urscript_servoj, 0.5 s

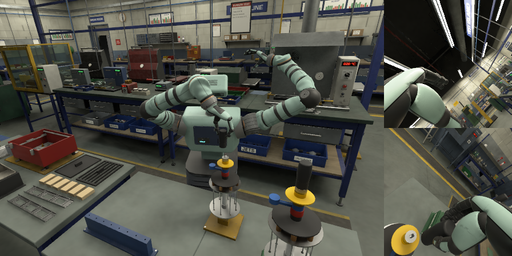R joints 128 36 -62 74 138 -92 36, 468 92 466, 0 0 -100, 40 92 0, 24, tips 13 20 104, 20 56 105, 5 58 105. L joints 137 81 15 114 156 -49 74, -152 209 660, -38 -78 -50, 25 43 -87, 81, tips 13 10 103, 18 -89 104, 3 -90 105. Torso joints 185. Base. Camera 1229 134 812, -90 -19 -39, -19 98 -4
servoj([2.2348, 0.6316, -1.0816, 1.2956, 2.4016, -1.6124, 0.6347]) # right
rq_move(179) # right
set_thumb([0.013, 0.020, 0.104]) # right
set_index([0.020, 0.056, 0.105]) # right
set_middle([0.005, 0.058, 0.105]) # right
servoj([2.3985, 1.4144, 0.2645, 1.9961, 2.7232, -0.8582, 1.2992]) # left
rq_move(0) # left
set_thumb([0.013, 0.010, 0.103]) # left
set_index([0.018, -0.089, 0.104]) # left
set_middle([0.003, -0.090, 0.105]) # left
set_torso([0.185])
set_base([0.000, 0.000, 0.0000])

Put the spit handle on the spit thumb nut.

servoj([2.1680, 0.6045, -1.0354, 1.3433, 2.4069, -1.5891, 0.5291]) # right
rq_move(226) # right
set_thumb([0.014, 0.036, 0.100]) # right
set_index([0.019, 0.049, 0.103]) # right
set_middle([0.005, 0.050, 0.102]) # right
servoj([2.4011, 1.4157, 0.2632, 1.9950, 2.7239, -0.8588, 1.2996]) # left
set_base([0.000, 0.000, -0.0002])
